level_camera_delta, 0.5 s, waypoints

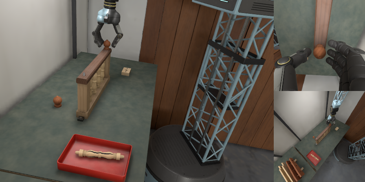R -117 336 1098, -1 100 0, -100 -1 9, 47, tips 0 -36 176, 30 33 178, 0 34 178, -30 33 178. Camera 571, 6 49 87, 99 -13 0

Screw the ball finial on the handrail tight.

R499499500501374500499t500500500i500499499m500500500r500500500
